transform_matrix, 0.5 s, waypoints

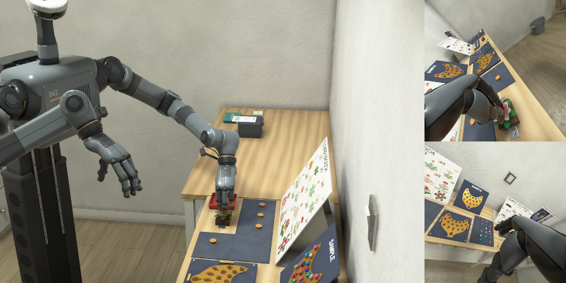R 539 -239 357, 0 0 -100, 100 0 0, 96, tips 17 -13 122, 29 106 123, 6 107 125, -18 107 121. L 546 245 65, 0 2 -100, -50 87 2, 2, tips 18 -36 124, 24 -54 124, 6 -56 125, -13 -41 60. Base. Camera 1414 -1119 967, -51 77 -38, 84 55 -2
right matrix: 0.000 1.000 0.001 0.539 1.000 0.000 0.001 -0.239 0.001 0.001 -1.000 0.357; gripper: 0.096; thumb: 0.017 -0.013 0.122; index: 0.029 0.106 0.123; middle: 0.006 0.107 0.125; ring: -0.018 0.107 0.121
left matrix: -0.865 -0.501 -0.004 0.546 -0.501 0.865 0.017 0.245 -0.005 0.017 -1.000 0.065; gripper: 0.002; thumb: 0.018 -0.036 0.124; index: 0.024 -0.054 0.124; middle: 0.006 -0.056 0.125; ring: -0.013 -0.041 0.060
base: 0.000 0.000 0.000

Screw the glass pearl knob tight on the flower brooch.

right matrix: 0.000 1.000 -0.001 0.540 1.000 0.000 0.000 -0.239 0.000 -0.001 -1.000 0.357
left matrix: -0.845 0.535 -0.008 0.549 0.535 0.845 0.001 0.248 0.007 -0.004 -1.000 0.063; gripper: 0.001; thumb: 0.016 -0.042 0.122; index: 0.024 -0.052 0.124; middle: 0.006 -0.052 0.123
